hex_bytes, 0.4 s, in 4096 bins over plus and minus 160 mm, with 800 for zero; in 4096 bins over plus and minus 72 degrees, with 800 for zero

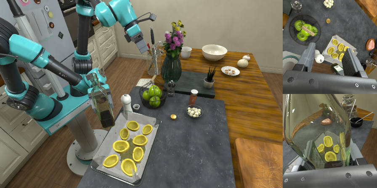R -188 459 447, 33 14 -93, -94 1 -33, 62. L -4 304 658, 46 84 -29, 2 -33 -94, 60. Camera 674, -3 66 75, 100 5 0

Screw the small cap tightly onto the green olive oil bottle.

80080080080080080073689F91DC358CE77D6845C9
